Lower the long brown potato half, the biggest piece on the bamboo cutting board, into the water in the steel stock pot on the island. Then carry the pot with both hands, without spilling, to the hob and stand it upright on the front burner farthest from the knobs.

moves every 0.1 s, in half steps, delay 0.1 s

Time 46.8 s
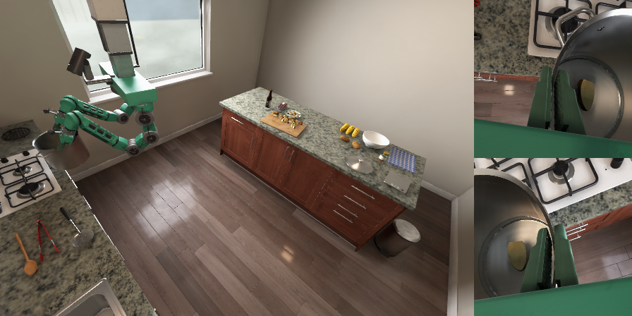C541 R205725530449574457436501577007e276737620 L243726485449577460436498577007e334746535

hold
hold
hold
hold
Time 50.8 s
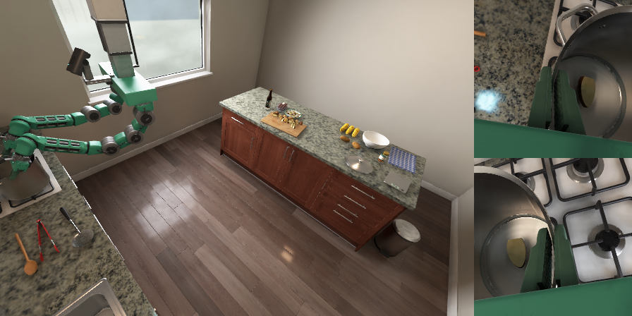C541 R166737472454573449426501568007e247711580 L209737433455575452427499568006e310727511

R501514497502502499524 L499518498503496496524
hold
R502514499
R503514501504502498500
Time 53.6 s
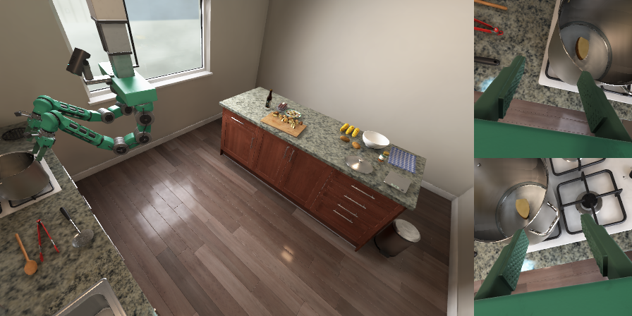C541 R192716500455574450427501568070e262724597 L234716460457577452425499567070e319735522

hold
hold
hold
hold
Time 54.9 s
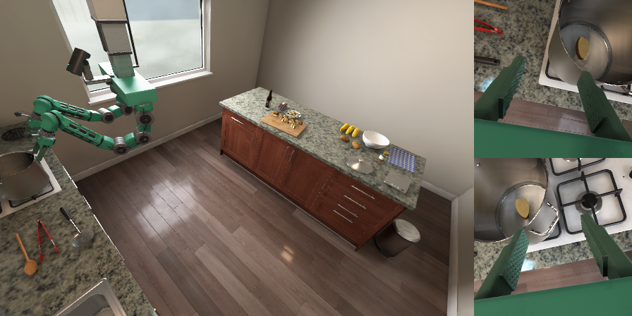C541 R192716500455574450427501568070e262724597 L234716460457577452425499567070e319735522

done
